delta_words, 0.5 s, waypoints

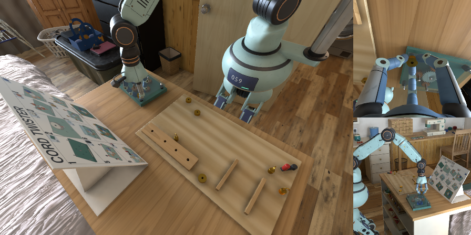R -161 451 492, -1 100 0, -46 0 89, 20, tips 0 -18 147, 15 9 146, -16 9 146. Base. Camera 1306, -1 78 63, 100 2 0

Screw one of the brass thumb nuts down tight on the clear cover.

R away 1 cw 68 close 15t500504498i494498497m505496497 B500500500
